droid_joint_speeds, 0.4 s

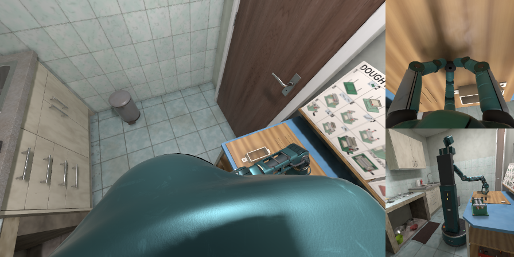R joints 85 31 62 -32 -68 -124, 71 -516 41, 0 0 -100, 71 71 0, 18, tips 0 -17 151, 15 9 151, -16 9 151. Torso joints 756. Base. Camera 91 -22 812, 45 -16 -88, -34 -94 0

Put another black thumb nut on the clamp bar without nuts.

[0.00, 0.00, 0.39, 0.06, -0.34, -0.21, 0.98, 0.000, 0.000, 0.000, 0.000, 0.000, 0.000, 0.000, 0.000, 0.000, 0.000, 0.000, 0.000, 0.000]
